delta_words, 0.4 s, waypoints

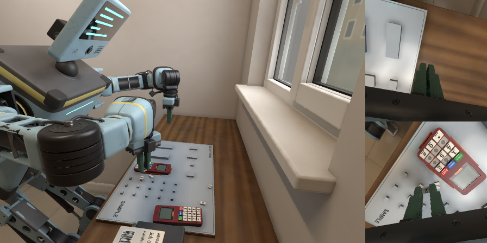R -116 402 628, 0 100 -1, 69 1 72, 14. L -49 346 963, 0 100 0, 12 0 99, 3. Base. Camera 460, 2 34 94, 100 -4 0

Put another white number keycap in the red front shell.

R right 2 up 2 away 59 ccw 36 close 5 L right 0 open 4 B500500500
